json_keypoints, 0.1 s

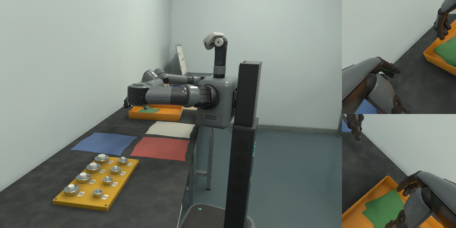R 597 -163 104, -2 2 -100, 91 41 -1, 71, tips 17 3 124, 28 91 125, 6 91 124, -17 91 121. L 539 45 128, 1 -4 -100, -100 -3 -1, 96, tips 17 13 122, 29 -104 124, 6 -107 125, -18 -107 121. Base. Camera -244 1351 523, 37 -88 -28, -92 -39 2
{"right": {"points": [599.3, -165.1, 223.8, 555.1, -181.6, 104.4, 638.6, -144.4, 103.4], "thumb": [16.8, 2.7, 123.8], "index": [27.6, 90.7, 124.7], "middle": [5.6, 90.7, 124.5], "ring": [-16.5, 90.8, 121.0]}, "left": {"points": [537.4, 49.7, 248.3, 480.8, 43.4, 127.8, 596.8, 46.6, 129.0], "thumb": [17.0, 13.2, 121.7], "index": [28.9, -104.3, 124.1], "middle": [5.6, -106.9, 124.6], "ring": [-17.9, -106.6, 121.5]}, "base": [0.0, 0.0, 0.000]}

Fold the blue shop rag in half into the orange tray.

{"right": {"points": [597.1, -121.0, 223.2, 548.4, -137.5, 103.7, 640.8, -98.3, 102.8], "thumb": [16.8, -1.5, 123.7], "index": [28.0, 94.4, 124.6], "middle": [5.6, 95.0, 124.4], "ring": [-17.0, 95.1, 121.0]}, "left": {"points": [537.0, 92.4, 246.3, 480.4, 85.3, 125.8, 596.3, 90.2, 127.0], "thumb": [17.3, 13.3, 121.3], "index": [29.5, -106.1, 124.0], "middle": [5.6, -107.1, 124.5], "ring": [-17.7, -106.8, 121.4]}, "base": [-0.1, 0.0, 0.000]}
